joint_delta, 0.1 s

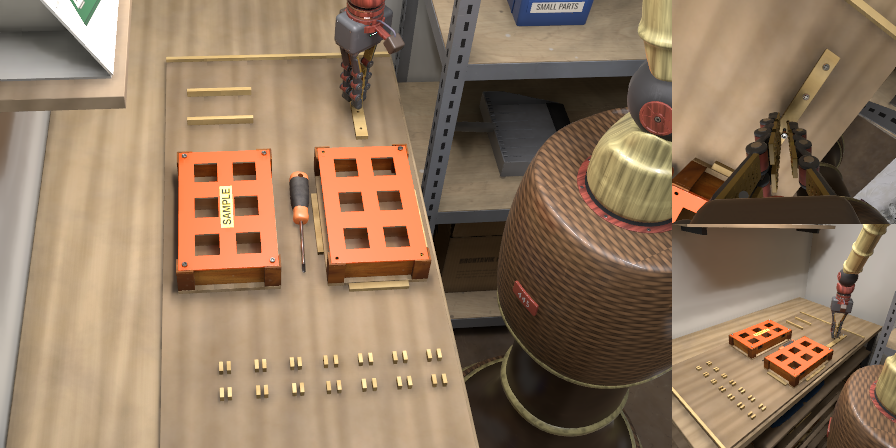R joints 64 15 36 96 0 32 14, 258 -473 69, 0 0 -100, -98 -20 0, 8. Torso joints 299. Base. Camera 978 623 1208, -35 -55 -75, -87 48 5

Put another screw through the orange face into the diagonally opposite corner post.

R466463497529500513323498 B500500500
